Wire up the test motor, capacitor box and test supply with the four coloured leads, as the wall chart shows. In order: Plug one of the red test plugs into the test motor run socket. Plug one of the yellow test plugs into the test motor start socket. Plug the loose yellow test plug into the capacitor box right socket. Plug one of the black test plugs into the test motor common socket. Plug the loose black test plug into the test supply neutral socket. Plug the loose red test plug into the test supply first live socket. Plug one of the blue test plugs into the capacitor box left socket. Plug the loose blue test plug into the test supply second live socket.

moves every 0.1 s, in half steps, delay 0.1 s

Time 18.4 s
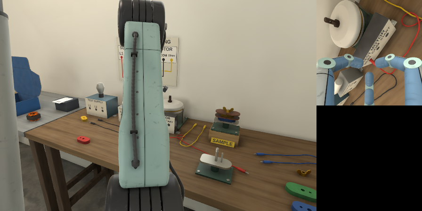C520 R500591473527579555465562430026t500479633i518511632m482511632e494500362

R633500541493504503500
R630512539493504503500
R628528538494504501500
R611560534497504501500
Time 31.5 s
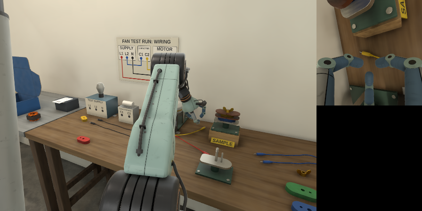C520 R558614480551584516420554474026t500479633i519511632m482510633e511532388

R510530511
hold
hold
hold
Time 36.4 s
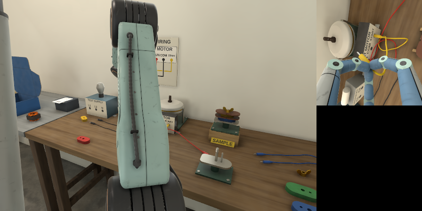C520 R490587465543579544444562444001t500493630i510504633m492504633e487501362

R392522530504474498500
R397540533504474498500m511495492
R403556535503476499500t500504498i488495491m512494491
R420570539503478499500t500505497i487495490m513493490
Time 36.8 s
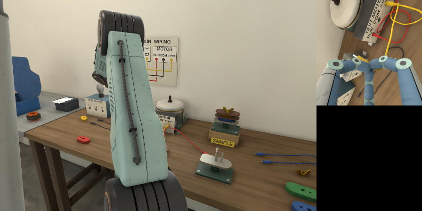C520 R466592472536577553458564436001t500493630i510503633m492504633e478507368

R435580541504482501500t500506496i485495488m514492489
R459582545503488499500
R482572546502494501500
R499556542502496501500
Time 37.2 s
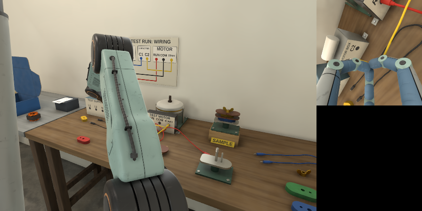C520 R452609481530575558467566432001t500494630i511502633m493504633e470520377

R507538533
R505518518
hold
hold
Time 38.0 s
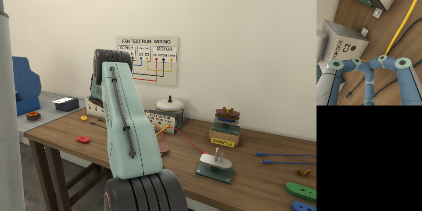C520 R451618486528575560468566432001t500494630i511501633m493505633e469527382

R483502441494482501500
R484506430492476502500
R485508424491470503500
R485510424491470503500
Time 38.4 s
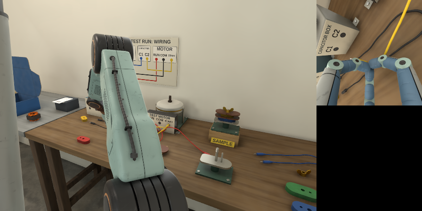C520 R448618473518578560478562425001t500494630i511501633m493505633e471518376

R485514424489472502500
R482518424490474501500
R484520430490476501500
R485526438493482500500
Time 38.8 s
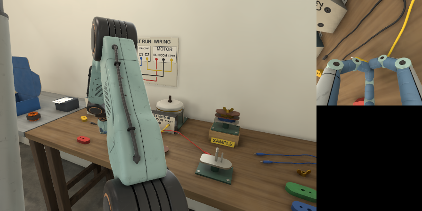C520 R443621457504582557494557418001t500494630i510502633m493505633e475509369

R491530449496488499500
R493530467497492501500t500504498i488498492m509494493
R496528483t500503498i489497492
R499520494t500499499i493500494m504497495
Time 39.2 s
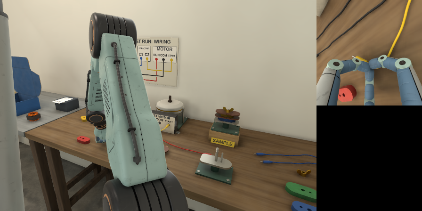C520 R441627447499584555501555416001t500494630i510502633m493505633e475507367

Rt500491502i502504498m496502499
Rt500487502i508508499m489506500
R500500500t500488503i509509501m488507501
Ri508508501m492505501
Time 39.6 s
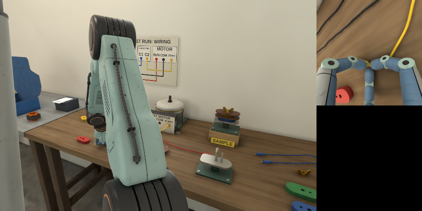C520 R441629447499584555500555416015t500483632i513506631m487507632e474508368

Ri506506502
Ri505505502m499500500
Ri504505502
R500496500
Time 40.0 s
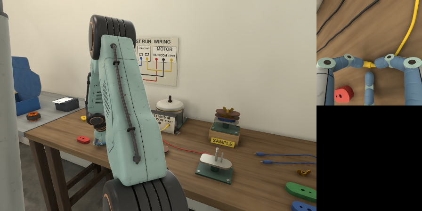C520 R441629447499584555501555416026t500479633i518510632m482511633e474508368

R500488500
R500474500i502503502
R500460500i500500501
R500450500i498497500
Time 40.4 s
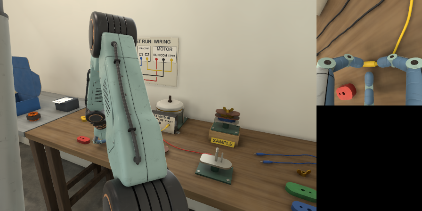C520 R441625447499584555500555416029t500479633i521514634m482510633e475507366

R501452498i497497499
R500468500
hold
hold
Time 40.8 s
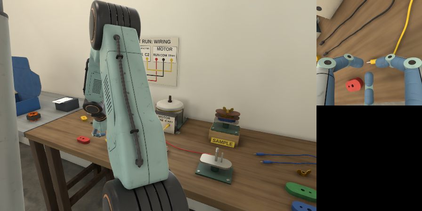C520 R441616447499584555500555416026t500479633i519511633m482510633e477502361

hold
hold
hold
hold
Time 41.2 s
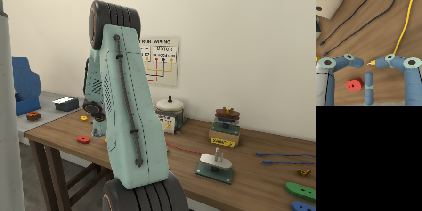C520 R441616447499584555500555416026t500479633i518511633m482510633e477502361

hold
hold
hold
hold
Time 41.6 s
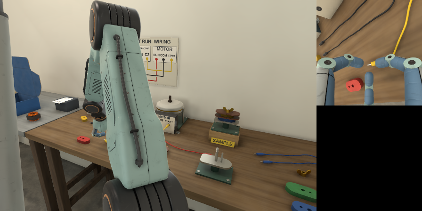C520 R441617447499584555500555416026t500479633i518511633m482510633e477502361

hold
hold
hold
hold
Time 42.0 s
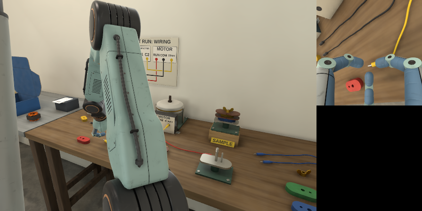C520 R441617447499584555500555416026t500479633i518511633m482510633e477502361

hold
hold
hold
hold
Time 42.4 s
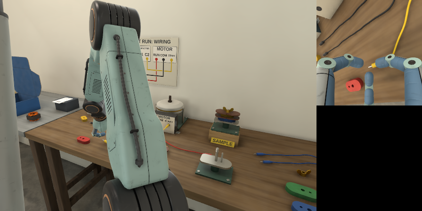C520 R441617447499584555500555416026t500479633i518511633m482510633e477502361

hold
hold
hold
hold
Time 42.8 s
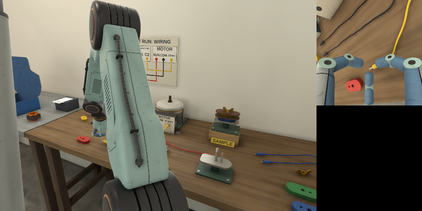C520 R441617447499584555500555416026t500479633i518511633m482510633e477502361

hold
hold
hold
hold
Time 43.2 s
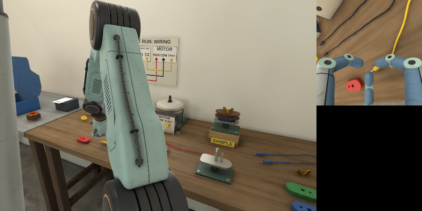C520 R441617447499584555500555416026t500479633i518511633m482510633e477502361

hold
hold
hold
hold
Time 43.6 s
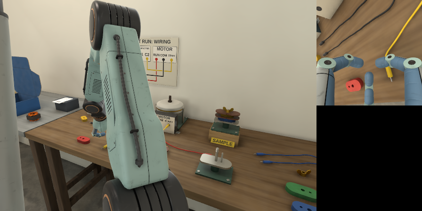C520 R441617447499584555500555416026t500479633i518511633m482510633e477502361

hold
hold
R501496498
R507476497500504500500
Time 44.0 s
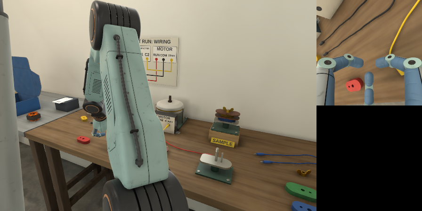C520 R441616447499584555500555416026t500479633i518511633m482510633e477502361

R516454494500510500500
R533434486500528500500
R551428476500550500500
R567432467500564500500
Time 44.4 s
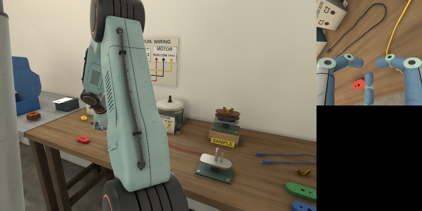C520 R447605445507584554487555417026t500479633i518511633m482510633e480498356

R578442465498570499500
R584454462498572499500
R586466463498574499500
R585476465498574499500
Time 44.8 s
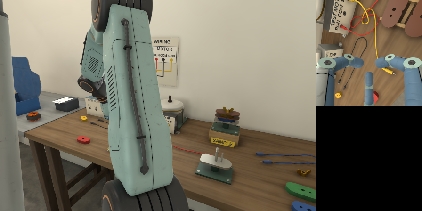C520 R464594436533584543448554434026t500479633i518511633m482510633e484493349

R585484465498572499500
R588490464500574500500
R584494466501570498500
R576498468499564497500
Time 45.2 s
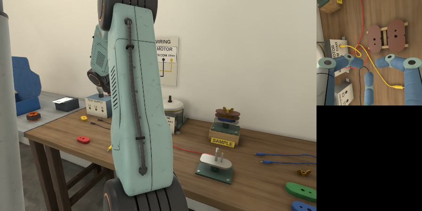C520 R483590428550584521422554469026t500479633i518511633m482510633e487492348

R568500473498556499500
R555500478498544499500
R539500485498532499500
R520500491498518499500
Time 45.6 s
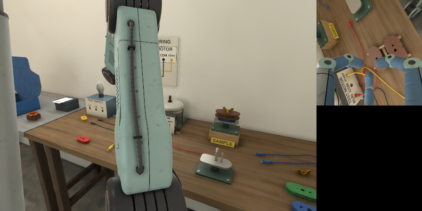C520 R496590421554584500416554500026t500479633i518511633m482510633e490493351

hold
hold
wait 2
B501502499
B501505498
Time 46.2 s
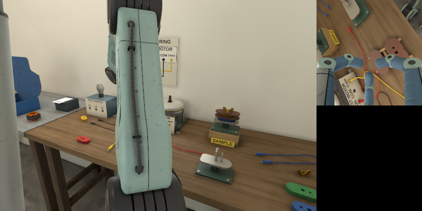C520 R498590421555584497416555504026t500479633i518511633m482510633e490494351

B502508498
B502510497
B503512496
B504514495
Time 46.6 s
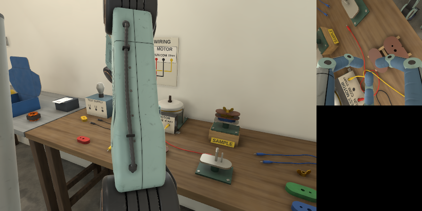C520 R496590422555584496416555505026t500479633i518511633m482510633e487494353

B504517494
B504519493
B505521493
B506523492
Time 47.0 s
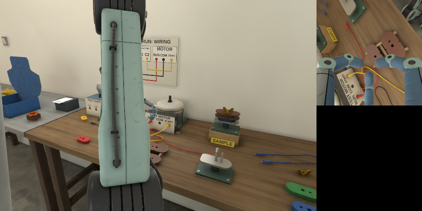C520 R491590424554584495416555506026t500479633i518511633m482510633e481494355

B507525491
B507527491
B507529490
B507530490
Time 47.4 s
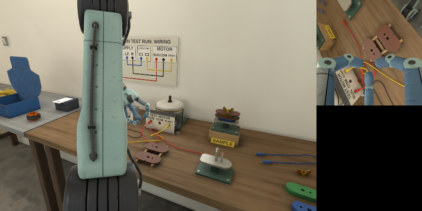C520 R483590428554584494417555508026t500479633i518511633m482510633e472494360

B508531489
B509533488
B509535488
B509536488
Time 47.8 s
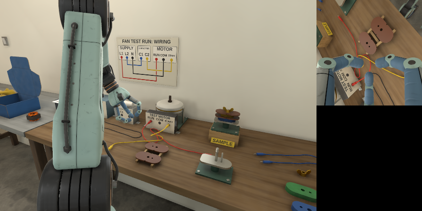C520 R474590434554584492417555511026t500479633i518511633m482510633e460494365

B509537487
B510538487
B510538487
B510539487
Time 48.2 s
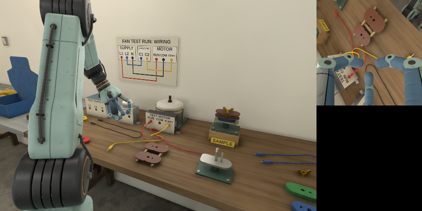C520 R462590440554584490417555514026t500479633i518511633m482510633e446494373

B510540486
B510541486
B510540486
B510539486
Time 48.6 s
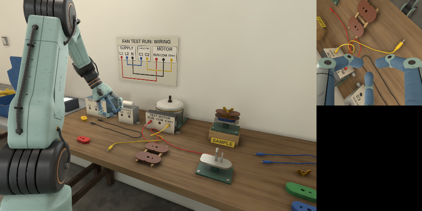C520 R451590448553584488418555518026t500479633i518511633m482510633e432494381

B510539486
B510540487
B510539487
B510539487
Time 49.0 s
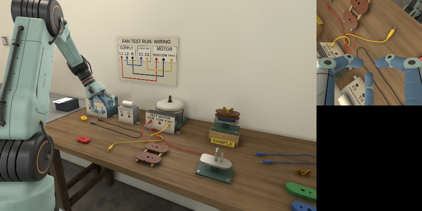C520 R440590456553584486419555521026t500479633i518511633m482510633e418494390

B510538487
B510537487
B509535487
B509534488
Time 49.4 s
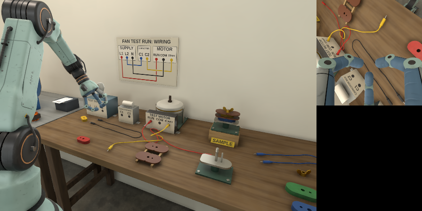C520 R429590465552584484420555524026t500479633i518511633m482510633e405494399

B509534488
B508532489
B507530490
B507528491
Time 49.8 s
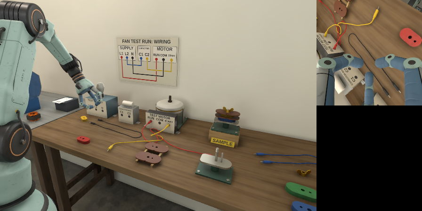C520 R420590473552584482421555527026t500479633i518511633m482510633e394494408

B507527491
B506525491
B506523492
B505521493
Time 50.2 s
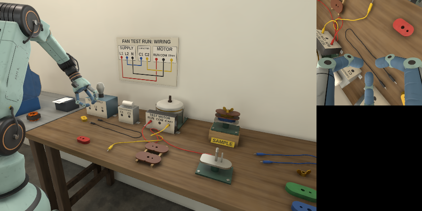C520 R413590479551584480422555529026t500479633i518511633m482510633e385494415

B505519493
B504517494
B503514495
B503512496
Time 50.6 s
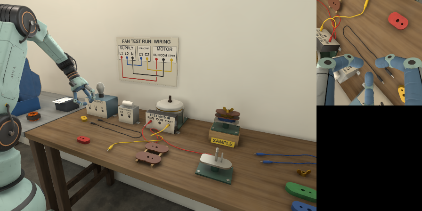C520 R409590484551584479422555531026t500479633i518511633m482510633e379494420

B503509497
B502507498
B501504498
hold
